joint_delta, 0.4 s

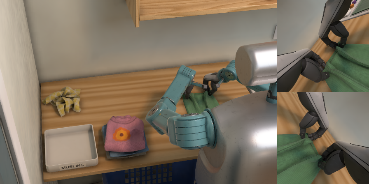R joints 57 11 -53 67 30 -61 23, 621 -60 15, 0 0 -100, 94 34 0, 2, tips 16 41 121, 19 58 123, 4 58 123. L joints 58 8 -51 64 30 -61 20, 626 45 18, 1 0 -100, -93 38 -1, 14, tips 15 -32 124, 21 -64 125, 4 -59 126. Torso joints 329. Base. Camera -736 576 1234, 75 -16 -64, -20 -98 1

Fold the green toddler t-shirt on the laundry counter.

R497503500507499496503498t502522490i500480493m501491498 L494504499507498495503486t501492500i500506500m500509500 B500500500
